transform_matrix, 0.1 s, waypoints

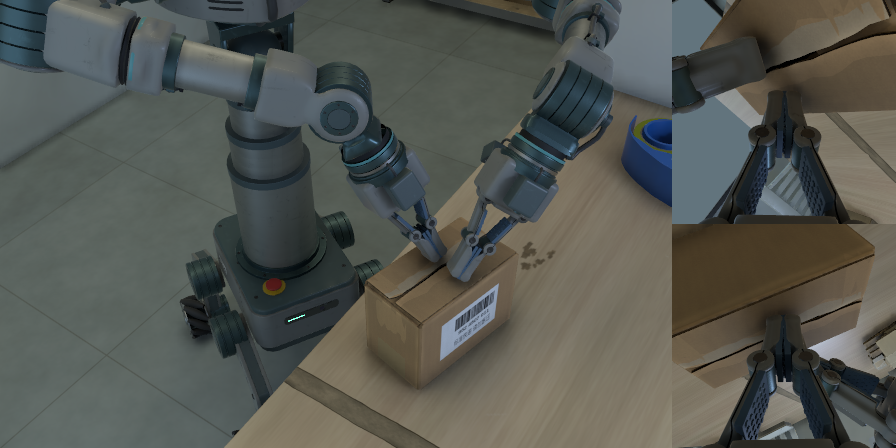R 590 21 141, 27 38 -89, -14 93 35, 0. L 634 37 141, 10 -64 -77, 45 72 -54, 0. Camera 1141 -311 753, -70 27 -67, 41 91 -6
right matrix: -0.953 -0.140 0.267 0.590 -0.031 0.926 0.376 0.021 -0.300 0.350 -0.887 0.141; gripper: 0.000
left matrix: -0.890 0.445 0.097 0.634 0.289 0.716 -0.636 0.037 -0.352 -0.538 -0.766 0.141; gripper: 0.000

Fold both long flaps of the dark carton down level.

right matrix: -0.952 -0.144 0.271 0.590 -0.033 0.926 0.376 0.021 -0.305 0.349 -0.886 0.138; gripper: 0.001
left matrix: -0.890 0.445 0.095 0.634 0.290 0.716 -0.635 0.036 -0.351 -0.538 -0.766 0.138; gripper: 0.001
